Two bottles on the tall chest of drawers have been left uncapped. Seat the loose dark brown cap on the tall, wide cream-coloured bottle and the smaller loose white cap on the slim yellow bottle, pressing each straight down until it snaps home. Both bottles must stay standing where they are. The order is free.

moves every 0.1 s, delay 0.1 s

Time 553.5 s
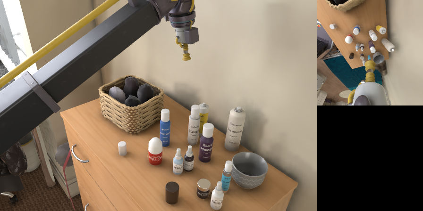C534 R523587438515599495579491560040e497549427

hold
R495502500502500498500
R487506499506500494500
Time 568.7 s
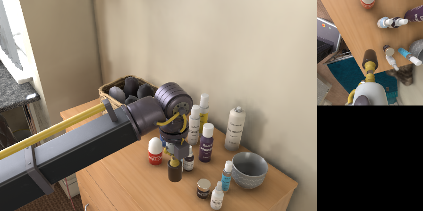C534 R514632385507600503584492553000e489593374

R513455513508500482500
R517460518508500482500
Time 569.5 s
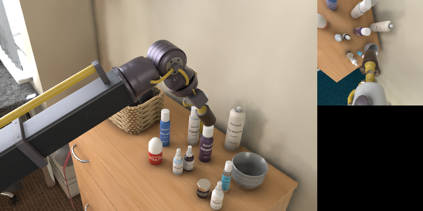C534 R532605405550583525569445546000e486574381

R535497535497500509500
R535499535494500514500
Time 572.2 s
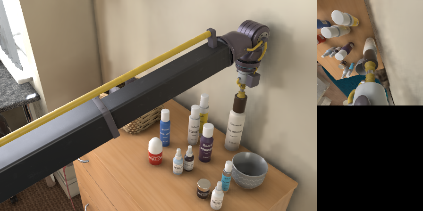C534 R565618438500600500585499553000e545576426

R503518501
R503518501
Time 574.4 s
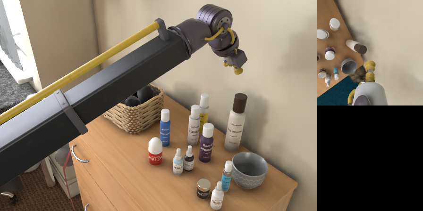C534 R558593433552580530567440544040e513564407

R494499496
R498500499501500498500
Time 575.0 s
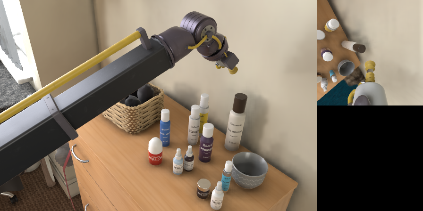C534 R555592432560572534560431540040e505566403

hold
hold
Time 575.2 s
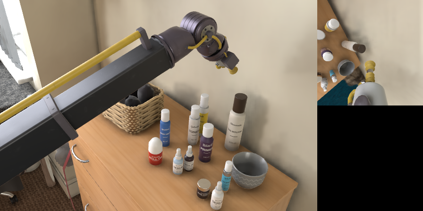C534 R555592432560572534560431540040e505566403

hold
hold
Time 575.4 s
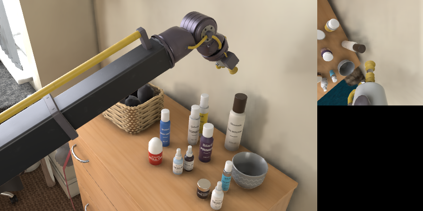C534 R555592432560572534560431540040e505566403

hold
hold
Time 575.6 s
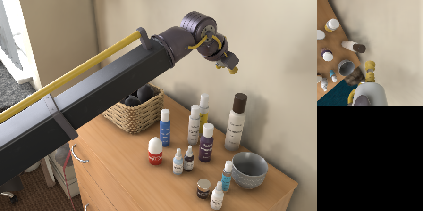C534 R555592432560572534560431540040e505566403

done
